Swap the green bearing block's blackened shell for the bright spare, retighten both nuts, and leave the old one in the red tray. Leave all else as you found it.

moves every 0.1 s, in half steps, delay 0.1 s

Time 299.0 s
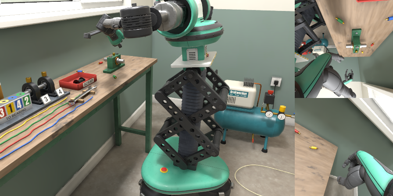C524 R488564679495600503414494551017t515524625i515569625m506544575r490540566l479539560e595528682 L453551572494492599467406490096t515512623i524394624m506394625r490460566l479461559e489520449

L494544462462568609500
L482544458459566601500
L470538451457564593500
L460532448455560585500
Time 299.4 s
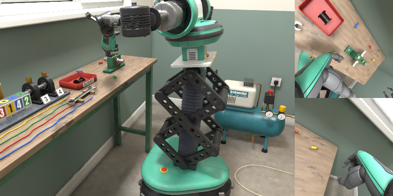C524 R488564679495600503414494551017t515524625i515569625m506544575r490540566l479539560e595528682 L454562564537532587547412512096t515512623i524394624m506394625r490460566l479461559e488519449

L454522447454556578500
L451514448452550569500
L449506448454542561500
L449498451456536553500
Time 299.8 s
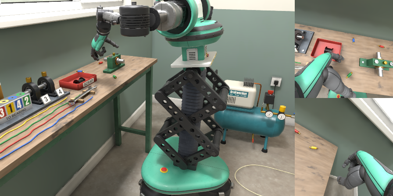C524 R488564679495600503414494551017t515524625i515569625m506544575r490540566l479539560e595528682 L444570551536578551590456504096t515512623i524394624m506394625r490460566l479461559e487519450

L454494456458530546500
L460490461462526539500
L464486466468520533500
L470486472475516525500
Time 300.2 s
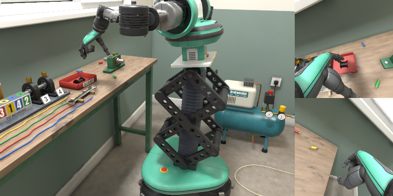C524 R488564679495600503414494551017t515524625i515569625m506544575r490540566l479539560e595528682 L433569540514597517599487490096t515512623i524394624m506394625r490460566l479461559e487518450

L478488478480512519500
L485492485486506513500
L492496493492502507500
hold
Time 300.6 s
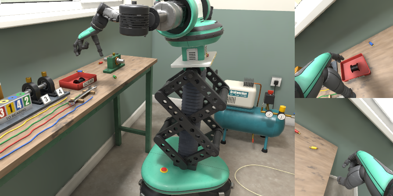C524 R488564679495600503414494551017t515524625i515569625m506544575r490540566l479539560e595528682 L428567534501600501598499482096t515512623i524394624m506394625r490460566l479461559e487518450

hold
hold
hold
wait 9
L502504485500502500500t500491502i500509502m500505500
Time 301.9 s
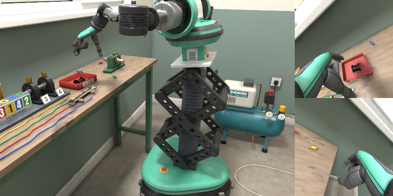C524 R488564679495600503414494551017t515524625i515569625m506544575r490540566l479539560e595528682 L427567534500600500598500482096t515512623i524394624m506394625r490460566l479461559e486518450

L502510467502504501500t500485502i500515502m500510500
L502518444502504501500t500485501i500515501m500512500
L503524426500506500500t500489500i500510500m500512500
Re502500501 L504528415500508500500t499491499i500510499m500512500e586498470
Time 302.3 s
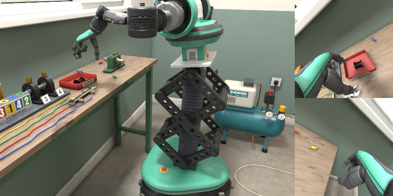C524 R488564679495600503414494551017t515524625i515569625m506544575r490540566l479539560e595528682 L428570525500600500598500479074t516497625i524410626m506405625r490460566l479461559e493519446

L504530415500508500500t499489500i500510500m500512500
L503530417499506502500t500488500i500511500m500512500
L501532420499506502500t500489500i500505500m500512500
L500544434t500498500i500505500m500505500
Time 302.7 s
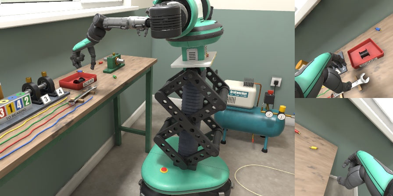C524 R488564679495600503414494551017t515524625i515569625m506544575r490540566l479539560e595528682 L429576507500600500596500473048t515484625i524422626m506420625r490460566l479461559e511519441

L501554453500502500500t500498500i500504500m500505500
L501564466i500502500m500501500e509504500
L500564475t501493499i500503499m500504499r500500497l500500498
L500552484t500499500i500501500m500501500r500499500l500500501
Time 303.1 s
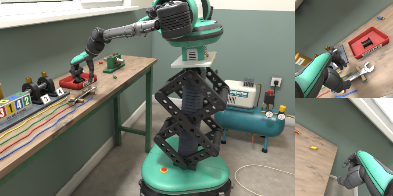C524 R488565679495600503414494551017t515524625i515569625m506544575r490540566l479539560e595528682 L429588498500600500596500472039t515481625i524426625m506426625r490460566l479461559e518518440

L500534488t500496500i500503500m500503500r500500499l500501500
L500516496t500501500i500500501m500500501r500500501l500500501
L501504498t500501500m500499500
Li500499500
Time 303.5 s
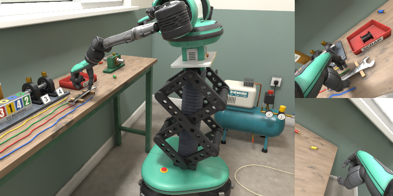C524 R488564679495600503414494551017t515524625i515569625m506544575r490540566l479539560e595528682 L429595496500600500596500472035t515478624i524428626m506428626r490460565l479461559e517518440

hold
Lt500503500i500498500m500498500
L497502501500502500500t500508500i500492500m500493500
L492508502t500508500i500492500m500492500
L489514503
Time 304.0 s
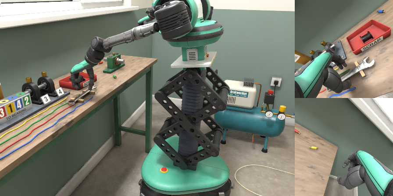C524 R488564679495600503414494551017t515524625i515569625m506544575r490540566l479539560e595528682 L429595496500600500596500471046t515484624i524423626m506422625r490460566l478461559e517518440

L486518504500502500500
L491520504
L495520502
L500522500
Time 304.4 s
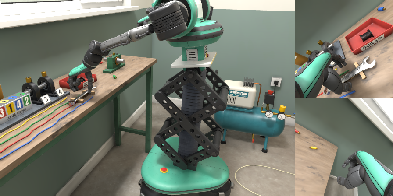C524 R488564679495600503414494551017t515524625i515569625m506544575r490540566l479539560e595528682 L427599496500600500595500470053t515487624i524419626m506418625r490460566l478461559e513518441

L500522500
L500518500
L500514500
L500508500
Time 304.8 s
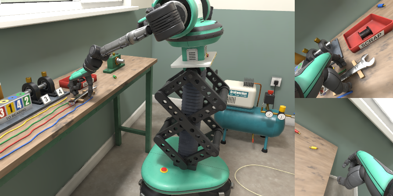C524 R488564679495600503414494551017t515524625i515569625m506544575r490540566l479539560e595528682 L427604496500600500595500470053t515487624i524419626m506418625r490460566l478461559e510519441

hold
hold
L500502500
L500504500
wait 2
L501494498t501493500i500506500m500506500
